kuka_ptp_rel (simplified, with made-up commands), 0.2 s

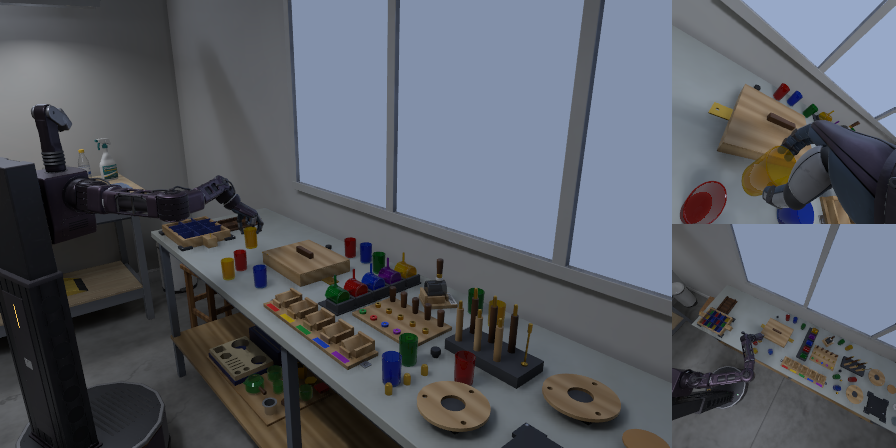R joints 82 82 -83 105 53 -78 74, 468 -454 164, 0 0 -100, 68 -73 0, 40, tips 13 13 104, 20 67 105, 6 65 105, -8 36 47, -18 35 43. Torso joints 641. Base. Camera -758 -1655 732, 79 53 -31, 55 -83 -2

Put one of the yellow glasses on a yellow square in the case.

PTP_REL {A1 -0.61, A2 -3.36, A3 0.79, A4 4.63, A5 -0.96, A6 -1.28, A7 0.33}
GRIP(25.8)
